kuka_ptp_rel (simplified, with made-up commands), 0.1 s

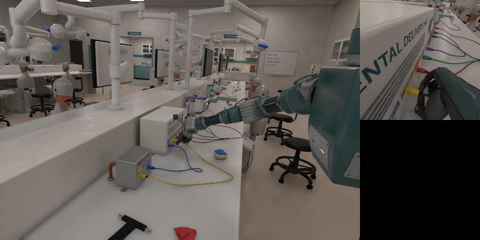R joints 52 54 -72 43 34 -40 120, 616 -634 897, 50 -1 -86, -2 -100 1, 0, tips 15 38 104, 20 56 109, 6 45 63, -10 43 56, -22 41 51. Torso joints 818. Base. Camera 269 525 1385, 27 -92 -27, -95 -29 6

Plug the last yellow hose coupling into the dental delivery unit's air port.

PTP_REL {A1 -0.10, A2 -0.02, A3 0.03, A4 -0.19, A5 0.08, A6 0.19, A7 -0.10}
GRIP(0.1)
